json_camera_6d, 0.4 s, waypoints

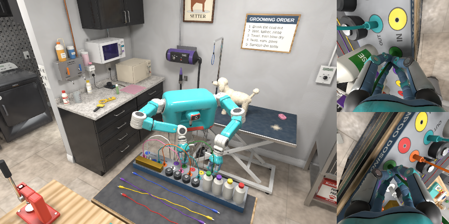R 107 333 1329, 11 99 5, -56 10 -82, 1, tips 0 -3 121, 9 0 123, 0 11 123, -7 0 122. L 273 381 1235, -23 96 17, -14 -20 97, 0, tips 0 4 122, 10 0 123, 0 -10 122, -6 0 124. Base. Camera 1923, -1 -88 -48
{"right": {"position": [0.107, 0.333, 1.329], "rotation": [0.821, -0.060, -0.568, -0.562, 0.099, -0.821], "gripper": 0.001, "thumb": [0.000, -0.003, 0.121], "index": [0.009, 0.000, 0.123], "middle": [0.000, 0.011, 0.123], "ring": [-0.007, 0.000, 0.122]}, "left": {"position": [0.273, 0.381, 1.235], "rotation": [-0.963, -0.196, -0.185, -0.144, -0.204, 0.968], "gripper": 0.000, "thumb": [0.000, 0.004, 0.122], "index": [0.010, 0.000, 0.123], "middle": [0.000, -0.010, 0.122], "ring": [-0.006, 0.000, 0.124]}, "base": [0.000, 0.000, 0.000]}

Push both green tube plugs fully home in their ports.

{"right": {"position": [0.106, 0.336, 1.329], "rotation": [0.821, -0.050, -0.569, -0.562, 0.110, -0.820], "gripper": 0.000, "thumb": [0.000, 0.014, 0.108], "index": [-0.023, 0.000, 0.099], "middle": [0.000, -0.019, 0.100], "ring": [0.022, 0.000, 0.099]}, "left": {"position": [0.273, 0.384, 1.236], "rotation": [-0.963, -0.194, -0.185, -0.143, -0.210, 0.967], "gripper": 0.000, "thumb": [0.000, -0.015, 0.108], "index": [-0.019, 0.000, 0.100], "middle": [0.000, 0.019, 0.101], "ring": [0.026, 0.000, 0.097]}, "base": [0.000, 0.000, 0.000]}
